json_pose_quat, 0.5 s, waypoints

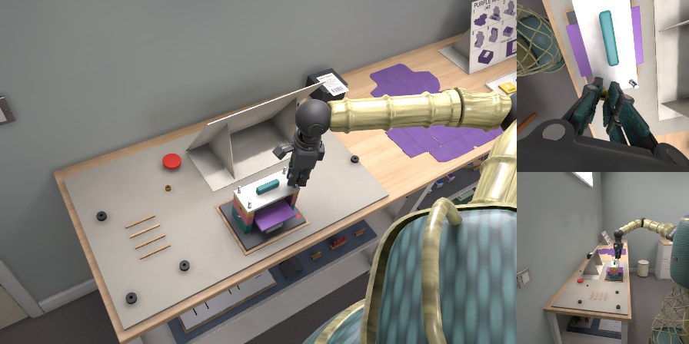R 547 -365 191, 0 0 -100, 78 -63 0, 13. Base. Camera 130 248 1097, 43 -46 -78, -65 -76 10
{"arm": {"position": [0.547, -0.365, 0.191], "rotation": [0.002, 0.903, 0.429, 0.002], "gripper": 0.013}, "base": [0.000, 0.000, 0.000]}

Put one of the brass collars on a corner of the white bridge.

{"arm": {"position": [0.547, -0.366, 0.178], "gripper": 0.000}}
